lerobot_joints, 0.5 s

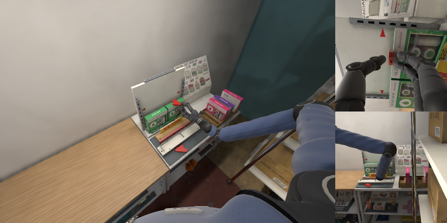R joints 62 57 -120 101 57 -11 -115, 825 -288 1049, 91 42 0, 0 0 -100, 27, tips 0 -25 177, 15 24 178, -15 24 179. Torso joints 932. Base. Camera 135 -26 1749, 68 -14 -72, -20 -98 0
{"j1.pos": 61.8, "j2.pos": 57.0, "j3.pos": -119.6, "j4.pos": 101.3, "j5.pos": 56.6, "j6.pos": -11.0, "j7.pos": -115.0, "grip.pos": 18, "thumb_x.pos": 0.0, "thumb_y.pos": -25.3, "thumb_z.pos": 176.8, "index_x.pos": 15.2, "index_y.pos": 24.2, "index_z.pos": 177.8, "middle_x.pos": -15.2, "middle_y.pos": 24.2, "middle_z.pos": 178.5, "t1.pos": 932.2, "forward.pos": 0.0, "left.pos": 0.0, "turn_left.pos": 0.0}

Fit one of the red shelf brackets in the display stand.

{"j1.pos": 61.8, "j2.pos": 55.1, "j3.pos": -118.1, "j4.pos": 99.7, "j5.pos": 55.4, "j6.pos": -13.1, "j7.pos": -114.6, "grip.pos": 18, "thumb_x.pos": 0.0, "thumb_y.pos": -25.2, "thumb_z.pos": 176.1, "index_x.pos": 15.2, "index_y.pos": 24.3, "index_z.pos": 177.8, "middle_x.pos": -15.2, "middle_y.pos": 24.1, "middle_z.pos": 178.6, "t1.pos": 932.1, "forward.pos": -0.1, "left.pos": 0.0, "turn_left.pos": 0.0}
